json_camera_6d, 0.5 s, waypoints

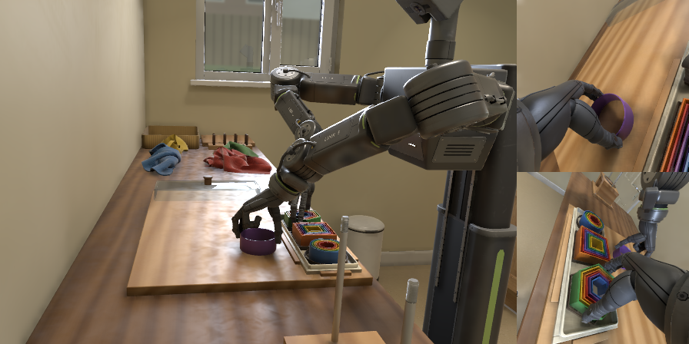R 107 103 1058, -4 98 22, -37 19 -91, 78, tips 12 -6 105, 20 85 106, 5 84 106, -9 36 47, -18 35 43. L 1 136 929, -4 97 22, 93 12 -35, 74, tips 12 3 104, 20 -84 105, 5 -84 105, -8 -34 55, -18 -33 49. Base. Camera 388, 4 -97 -22
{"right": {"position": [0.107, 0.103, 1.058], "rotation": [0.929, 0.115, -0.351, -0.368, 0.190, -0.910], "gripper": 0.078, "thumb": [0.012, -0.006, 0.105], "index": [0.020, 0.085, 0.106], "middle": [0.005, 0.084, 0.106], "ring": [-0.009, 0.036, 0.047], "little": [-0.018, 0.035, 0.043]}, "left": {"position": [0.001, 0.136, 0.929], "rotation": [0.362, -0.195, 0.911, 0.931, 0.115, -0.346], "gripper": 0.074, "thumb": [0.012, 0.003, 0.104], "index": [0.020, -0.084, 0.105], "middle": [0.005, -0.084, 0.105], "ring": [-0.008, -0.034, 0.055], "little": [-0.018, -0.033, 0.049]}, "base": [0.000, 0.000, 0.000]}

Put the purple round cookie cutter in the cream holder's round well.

{"right": {"position": [0.107, 0.102, 1.059], "rotation": [0.929, 0.115, -0.352, -0.368, 0.189, -0.910], "gripper": 0.080, "thumb": [0.012, -0.007, 0.105], "index": [0.020, 0.086, 0.106], "middle": [0.005, 0.086, 0.107], "ring": [-0.009, 0.036, 0.046], "little": [-0.018, 0.035, 0.043]}, "left": {"position": [0.002, 0.121, 0.926], "rotation": [0.362, -0.195, 0.912, 0.931, 0.115, -0.345], "gripper": 0.058, "thumb": [0.013, -0.012, 0.105], "index": [0.020, -0.075, 0.106], "middle": [0.005, -0.075, 0.105], "ring": [-0.008, -0.034, 0.051], "little": [-0.016, -0.033, 0.046]}, "base": [0.000, 0.000, 0.000]}
